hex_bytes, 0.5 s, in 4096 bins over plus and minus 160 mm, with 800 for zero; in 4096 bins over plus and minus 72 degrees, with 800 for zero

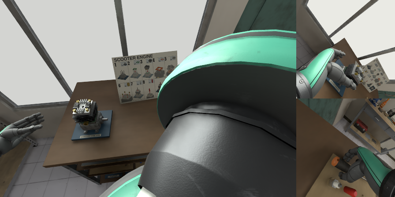R 461 614 511, -11 99 3, 99 10 14, 44, tips 15 17 124, 24 76 125, 6 76 125, -10 40 66, -21 39 60. L -444 428 267, 75 12 65, 64 -35 -68, 96, tips 15 12 123, 21 -106 124, 4 -106 125, -13 -107 122, -28 -104 102. Base. Head -54 48. Camera 644, 0 74 67, 100 0 0

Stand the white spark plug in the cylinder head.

83D7834247F37FB7C88A4800800800800800800800800800800800800800800800800800800800800800000800800800800800800800800800800800800800800800800800800800800
